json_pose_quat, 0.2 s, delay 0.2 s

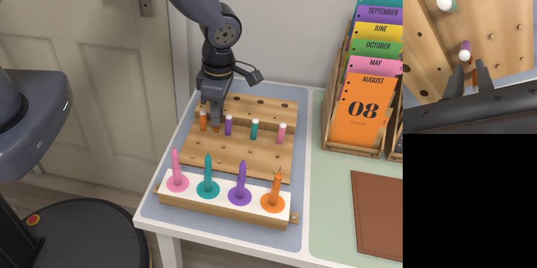R 508 143 48, -1 -1 -100, -19 -98 1, 22. Base. Camera 535 -436 537, -8 72 -69, 100 10 -2
{"arm": {"position": [0.508, 0.143, 0.048], "rotation": [0.003, 0.995, -0.096, -0.002], "gripper": 0.022}, "base": [0.000, 0.000, 0.000]}

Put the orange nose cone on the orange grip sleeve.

{"arm": {"position": [0.508, 0.143, 0.044], "rotation": [0.003, 0.995, -0.099, -0.002]}}
